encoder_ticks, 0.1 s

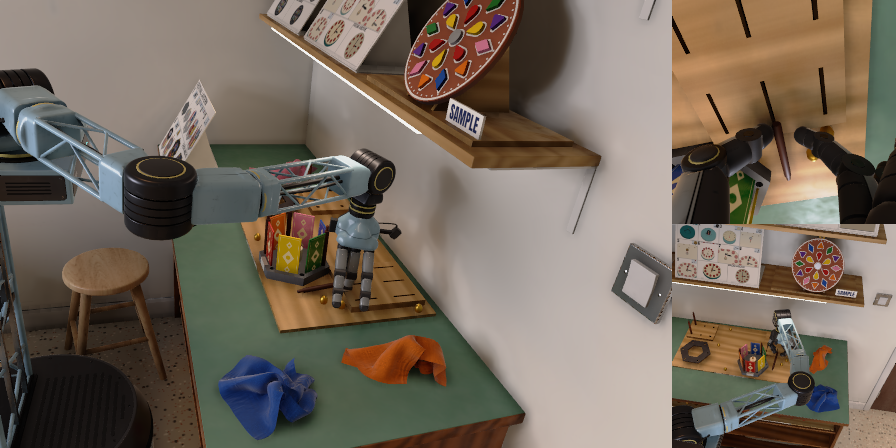R joints 59 94 89 84 88 -92 -51, 770 -248 51, -7 1 -100, -24 -97 1, 23, tips 0 -25 176, 30 125 157, 0 22 178, -30 122 159. Torso joints 561. Base. Camera 356 -1284 748, 30 84 -45, 95 -28 12
2720,3121,3060,3000,3051,1003,1463,23,0,-25,176,30,125,157,0,22,178,-30,122,159,561,0,0,2048

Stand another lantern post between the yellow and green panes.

2722,3120,3059,2995,3051,1004,1456,24,0,-25,176,30,125,157,0,23,178,-30,126,156,561,0,0,2048
